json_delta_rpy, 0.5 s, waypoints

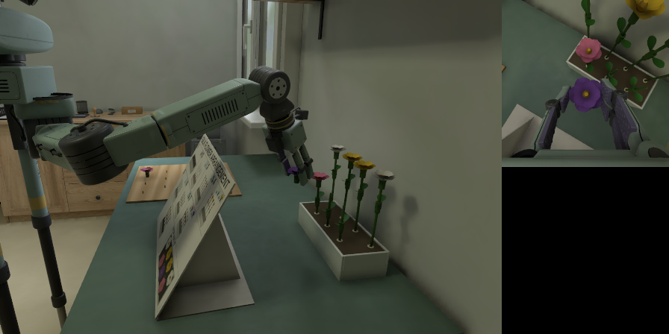R 844 -198 205, 39 25 -88, 52 -85 -1, 48. Base. Camera 566 -929 465, 20 93 -31, 98 -21 2

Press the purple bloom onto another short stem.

{"arm": {"position": {"x": 17.2, "y": -5.7, "z": -2.0}, "rotation": {"roll": -0.3, "pitch": 0.2, "yaw": -1.1}, "grip": 0.33}, "base": {"forward": 0.0, "left": 0.5, "turn_left": 0.0}}
